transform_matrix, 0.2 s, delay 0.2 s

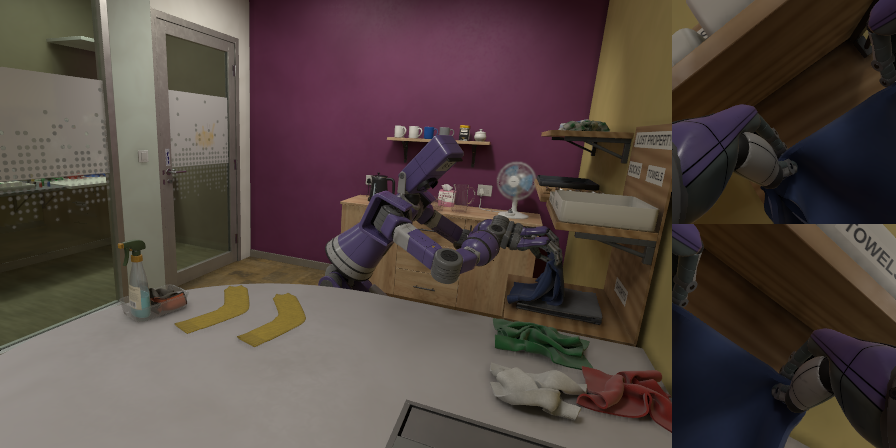R 686 -74 187, 69 -1 -73, 73 -1 69, 0, tips 21 44 122, 21 62 127, 5 58 126, -12 51 122. L 688 99 188, 69 -1 -72, -72 0 -69, 0, tips 21 -44 122, 19 -60 126, 5 -54 125, -13 -49 121. Base. Camera 562 -1684 617, -41 88 -22, 90 43 4
right matrix: 0.014 0.725 0.688 0.686 1.000 -0.010 -0.010 -0.074 0.000 0.688 -0.725 0.187; gripper: 0.000; thumb: 0.021 0.044 0.122; index: 0.021 0.062 0.127; middle: 0.005 0.058 0.126; ring: -0.012 0.051 0.122
left matrix: -0.011 -0.724 0.689 0.688 -1.000 0.005 -0.012 0.099 0.005 -0.689 -0.724 0.188; gripper: 0.000; thumb: 0.021 -0.044 0.122; index: 0.019 -0.060 0.126; middle: 0.005 -0.054 0.125; ring: -0.013 -0.049 0.121
base: 0.000 0.000 0.000

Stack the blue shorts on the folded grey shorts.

right matrix: 0.014 0.731 0.682 0.701 1.000 -0.009 -0.010 -0.074 -0.001 0.682 -0.731 0.172; thumb: 0.021 0.075 0.105; index: 0.020 0.033 0.114; middle: 0.005 0.045 0.119
left matrix: -0.012 -0.728 0.686 0.704 -1.000 0.006 -0.010 0.098 0.003 -0.686 -0.728 0.173; thumb: 0.021 -0.076 0.104; index: 0.020 -0.033 0.114; middle: 0.005 -0.042 0.119
